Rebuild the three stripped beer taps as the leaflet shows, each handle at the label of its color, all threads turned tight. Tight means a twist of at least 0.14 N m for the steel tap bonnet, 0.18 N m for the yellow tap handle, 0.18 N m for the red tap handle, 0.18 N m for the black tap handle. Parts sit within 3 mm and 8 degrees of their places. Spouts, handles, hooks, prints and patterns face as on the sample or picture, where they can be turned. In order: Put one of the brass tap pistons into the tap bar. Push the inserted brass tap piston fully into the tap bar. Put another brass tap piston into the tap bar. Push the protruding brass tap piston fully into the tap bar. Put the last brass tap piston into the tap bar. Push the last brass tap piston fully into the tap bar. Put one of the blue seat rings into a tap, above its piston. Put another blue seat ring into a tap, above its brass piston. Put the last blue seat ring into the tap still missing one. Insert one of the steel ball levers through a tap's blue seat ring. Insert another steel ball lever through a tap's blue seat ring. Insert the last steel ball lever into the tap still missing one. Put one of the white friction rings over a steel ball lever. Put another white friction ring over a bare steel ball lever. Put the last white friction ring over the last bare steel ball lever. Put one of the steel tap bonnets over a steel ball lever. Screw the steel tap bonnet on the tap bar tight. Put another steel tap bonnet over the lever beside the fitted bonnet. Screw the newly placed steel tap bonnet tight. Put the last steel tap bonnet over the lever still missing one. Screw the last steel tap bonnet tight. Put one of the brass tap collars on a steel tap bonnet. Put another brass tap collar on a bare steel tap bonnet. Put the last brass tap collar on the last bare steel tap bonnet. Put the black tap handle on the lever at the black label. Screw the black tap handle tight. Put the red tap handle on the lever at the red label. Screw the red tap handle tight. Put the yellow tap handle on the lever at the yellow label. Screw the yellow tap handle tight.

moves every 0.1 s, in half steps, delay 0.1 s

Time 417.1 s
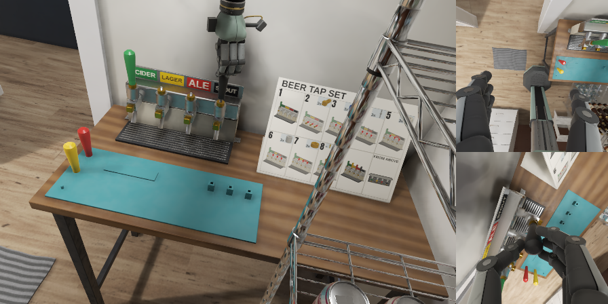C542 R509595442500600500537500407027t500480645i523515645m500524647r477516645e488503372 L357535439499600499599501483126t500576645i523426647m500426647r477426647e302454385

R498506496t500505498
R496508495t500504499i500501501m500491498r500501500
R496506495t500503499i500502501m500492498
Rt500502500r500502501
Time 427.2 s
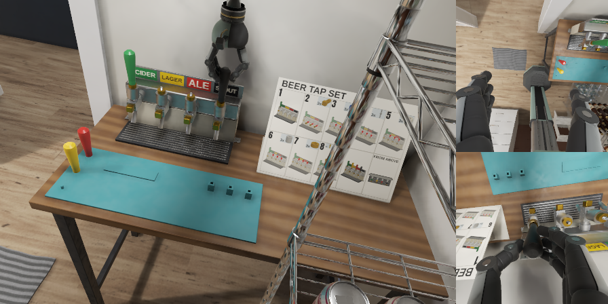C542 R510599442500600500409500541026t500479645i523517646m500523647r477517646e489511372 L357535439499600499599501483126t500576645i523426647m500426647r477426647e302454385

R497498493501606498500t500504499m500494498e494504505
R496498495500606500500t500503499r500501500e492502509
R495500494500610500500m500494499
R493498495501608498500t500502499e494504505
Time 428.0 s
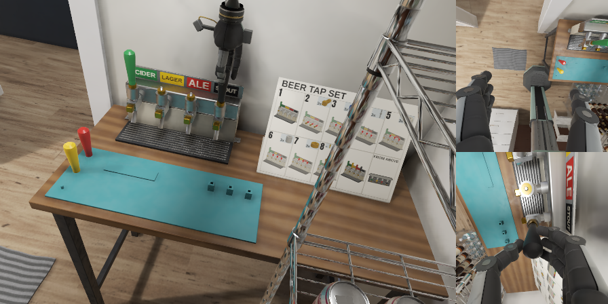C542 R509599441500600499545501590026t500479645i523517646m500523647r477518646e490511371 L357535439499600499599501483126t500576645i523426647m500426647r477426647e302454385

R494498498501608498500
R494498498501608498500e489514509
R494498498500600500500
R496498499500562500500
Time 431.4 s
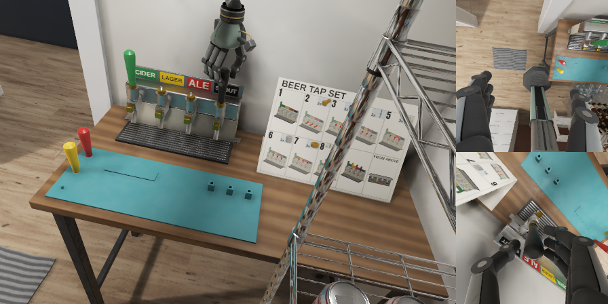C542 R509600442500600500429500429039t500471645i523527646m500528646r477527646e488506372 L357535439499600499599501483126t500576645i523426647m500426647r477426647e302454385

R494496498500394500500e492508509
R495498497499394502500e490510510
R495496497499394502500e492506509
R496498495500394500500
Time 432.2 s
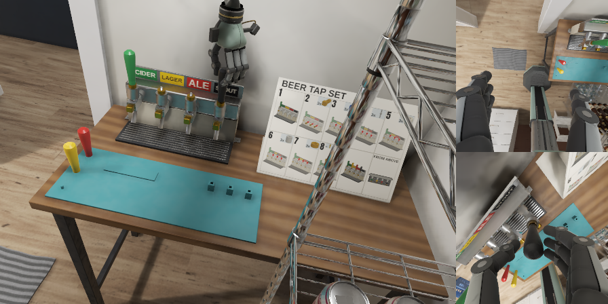C542 R509600442500600500578500438039t500471645i523527646m500528646r477527646e488506372 L357535439499600499599501483126t500576645i523426647m500426647r477426647e302454385

R496496495502438501500
R496498495
hold
hold
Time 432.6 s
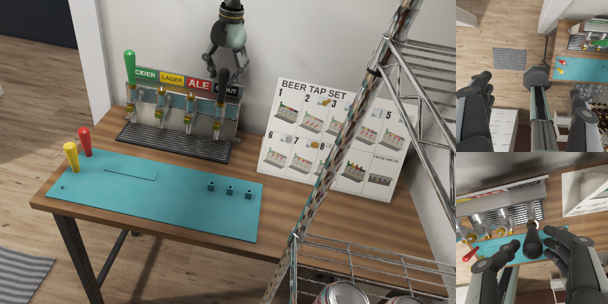C542 R509600442499600500596501471039t500471645i523527646m500528646r477527646e488504372 L357535439499600499599501483126t500576645i523426647m500426647r477426647e302454385

Rt500502499i500499500m500499500r500499500
R494498498t500506499i500495500m500495500r500495500
R494498498500502500500t500505500i500492500m500492500r500492500
R495498497500504500500t500505500i500496500m500496500r500496500
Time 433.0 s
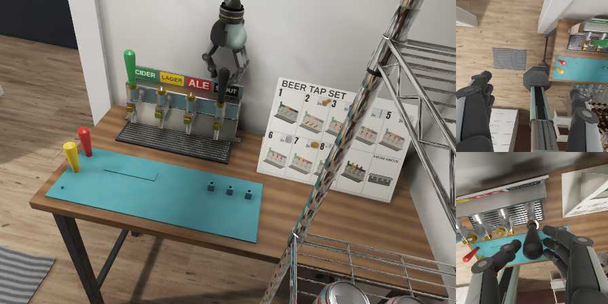C542 R508600442499600500596501470034t500474645i523525646m500525646r477525646e488504372 L357535439499600499599501483126t500576645i523426647m500426647r477426647e302454385

R497496498500508500500t500504500i500495500m500495500r500495500
R497496498500514500500t500505500i500496500m500501500r500496500
R497498498500532500500t500502500i500499500m500499500r500499500
R497498498499550497500t500508497i500498499m500495498r500498499
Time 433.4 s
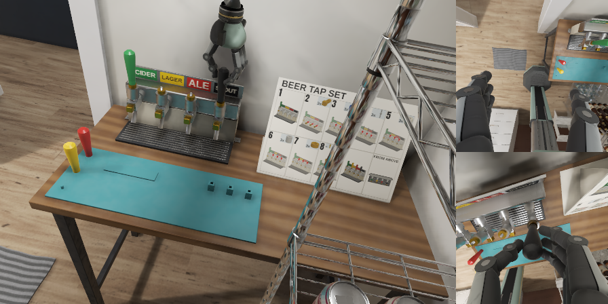C542 R508600442499600500592501462028t500478645i523519646m500524647r477519646e488504372 L357535439499600499599501483126t500576645i523426647m500426647r477426647e302454385

R496498499499574497500t500513495i500495498m500490497r500495498
R497498501501594498500t500514495i500494498m500489497r500494498
R498496499500602500500t500513495i500494498m500486496r500494498
R499496497500604500500i500496499m500485496r500495499
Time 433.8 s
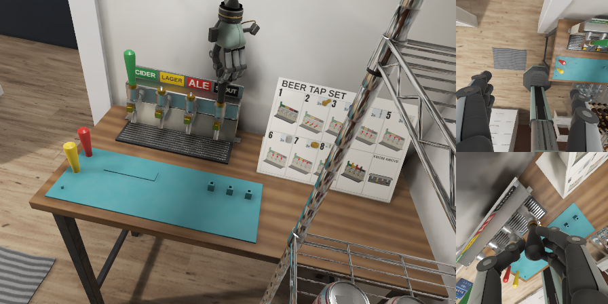C542 R509600443500600500546500411025t500482644i523514644m500525647r477514644e488509373 L357535439499600499599501483126t500576645i523426647m500426647r477426647e302454385

R498496499501604498500i500497500m500484496
R499496497501602498500t500512496i500498500m500483496
R499496497501602498500e494508508
R501496496501602498500
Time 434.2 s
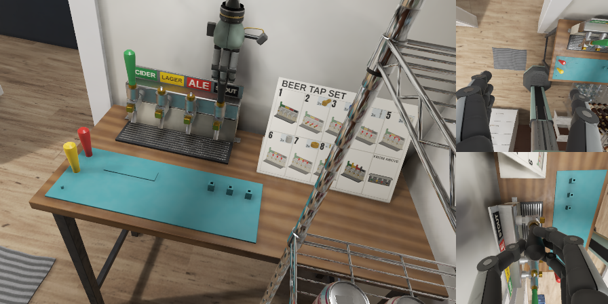C542 R510600443500600500470500404024t500482644i523511644m500525647r477512644e488512373 L357535439499600499599501483126t500576645i523426647m500426647r477426647e302454385

R499498494501604498500t500511496m500486497e494504505
R499498494501606498500t500509497i500501501m500487497r500499500
R499498494501602498500t500507498m500488497e494502505
R499498494501604498500t500505498i500502501r500501500e494500505
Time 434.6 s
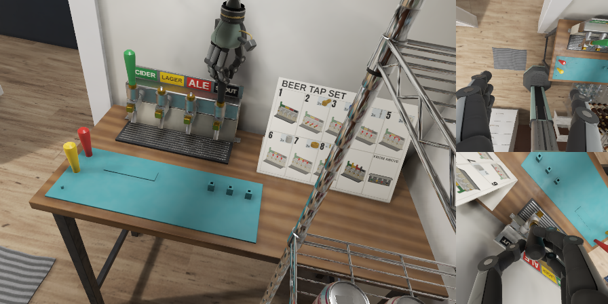C542 R510600442500600500412500453025t500482644i523512645m500525647r477512645e488512373 L357535439499600499599501483126t500576645i523426647m500426647r477426647e302454385

R497498493501604498500m500489497
R497498493501604498500t500504499i500502501m500490498r500502501e495502504
R497498493501606498500t500503499e495498504
R497498493501604498500i500502500m500489498e498502503
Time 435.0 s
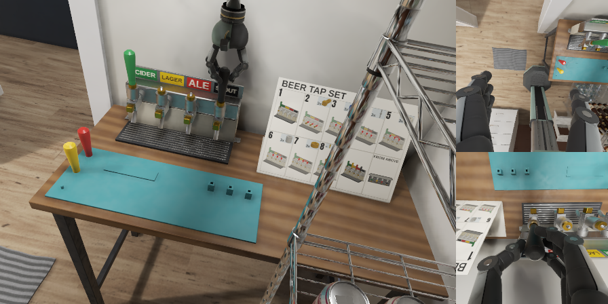C542 R510600442501600500402501519025t500481645i523513645m500525647r477514645e489512372 L357535439499600499599501483126t500576645i523426647m500426647r477426647e302454385

R497498493501606498500m500490498e498502503
R496498492500606500500i500501500m500491498e494500505
R495498494500604500500m500490497e495504507
R495498494501602498500t500505498m500489497e491504506
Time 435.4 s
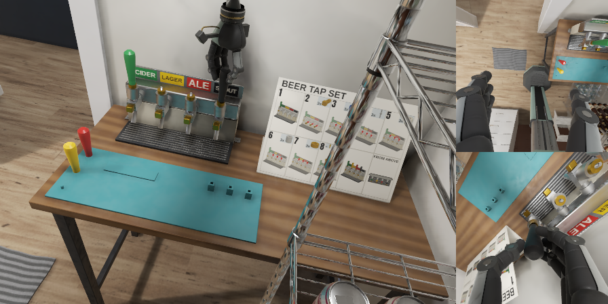C542 R510600441500600500453500588026t500480645i523515646m500523647r477514646e490511371 L357535439499600499599501483126t500576645i523426647m500426647r477426647e302454385

R495500494501604498500e491502506
R493498495501606498500t500506498e493506507
R493498495500606500500i500499500r500499500e492502509
R493500495500604500500t500507498m500489497e489500509
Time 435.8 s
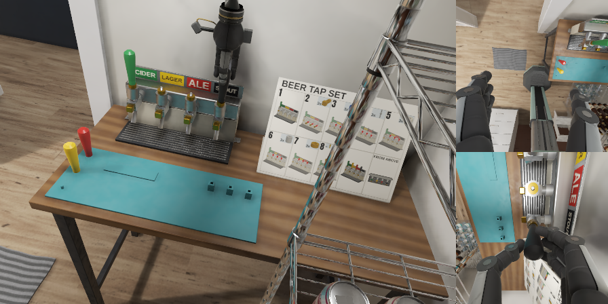C542 R509600441500600500529500596025t500480645i523515646m500523647r477514646e490511371 L357535439499600499599501483126t500576645i523426647m500426647r477426647e302454385

R494498498501604498500e489506509
R494498498501602498500
R495498497500602500500
R495498497500598500500t500506499m500490498
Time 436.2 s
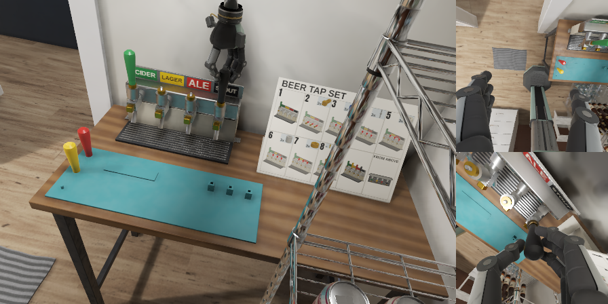C542 R508600441500600500583500556025t500480645i523514646m500523647r477513646e490512371 L357535439499600499599501483126t500576645i523426647m500426647r477426647e302454385

R494498498500562500500m500491498r500501500
R495498497500522500500t500505499
Rt500504499i500501500
Rt500503499m500492498r500501500
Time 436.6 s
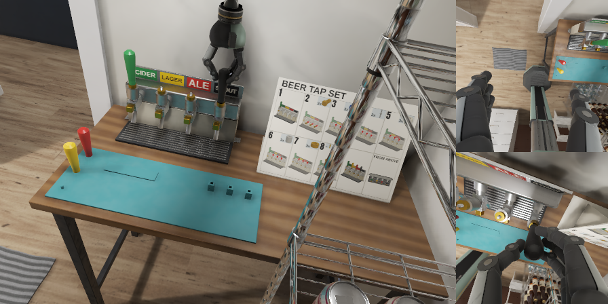C542 R508600441499600500598501522025t500480645i523514646m500524647r477514646e490514372 L357535439499600499599501483126t500576645i523426647m500426647r477426647e302454385

Rt500502499m500494498
R498498496t500501500m500498500
R498498496500498500500t500501500m500501500
R498498496500494500500t500499500
R498498496500490500500i500501500m500501500r500501500
R499498494501476498500t500499500i500502500m500501500r500502500e493494507
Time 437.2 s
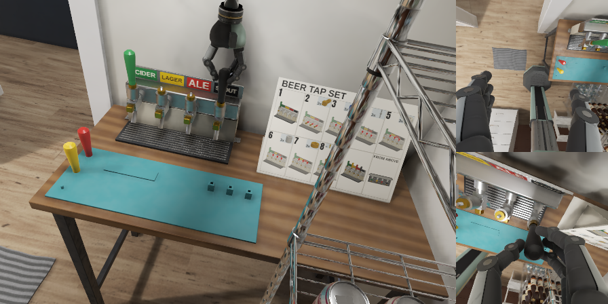C542 R508600441499600499597501525028t500479645i523515646m500525648r477515646e489514372 L357535439499600499599501483126t500576645i523426647m500426647r477426647e302454385

R499498494500458500500t500497500i500504500m500503500r500504500 Le508504503
R499498497500432500500t500493499i500509500m500506499r500509500e493490507
R499500494500408500500t500493500i500510501r500510501
R499492497500398500500i500508501m500502500r500508501
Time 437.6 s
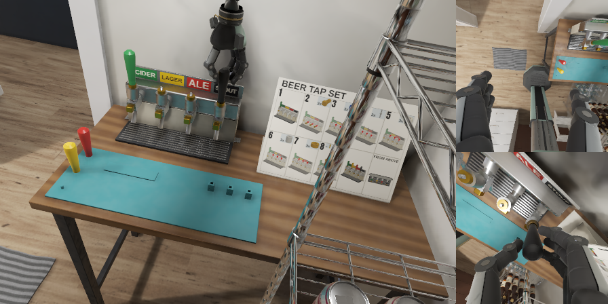C542 R509600441500600500572500569038t500474645i523522646m500530647r477522646e489511372 L357535439499600499599501483126t500576645i523426647m500426647r477426647e302454385

R499498494499396502500t500497500m500499500
R498498496499394502500m500498500
R498498496500396500500m500498500r500502500e492482504
R498496496500396500500i500501500r500501500
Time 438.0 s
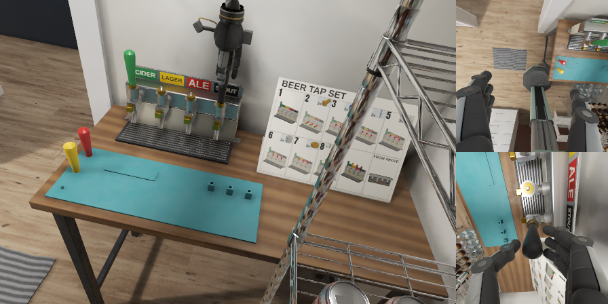C542 R509600441500600499512501599040t500471645i523526647m500529647r477526647e489509372 L357535439499600499599501483126t500576645i523426647m500426647r477426647e302454385

R498496496499394502500e489496509
R498498499499396502500
R498498499502396501500e493506507
R498496499502394501500e497512505
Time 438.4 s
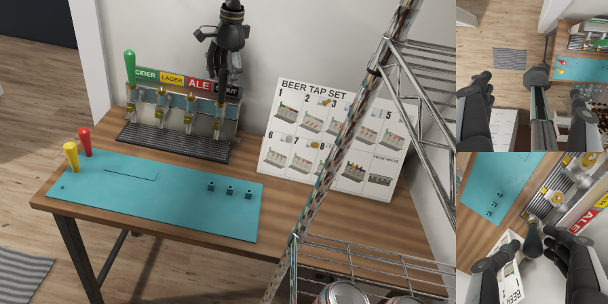C542 R509600441500600499438501578039t500471645i523527647m500528647r477527647e488506372 L357535439499600499599501483126t500576645i523426647m500426647r477426647e302454385

R498498496500394500500
R498498496500394500500e488504511
R497498498500394500500e492510509
R496498499500396500500
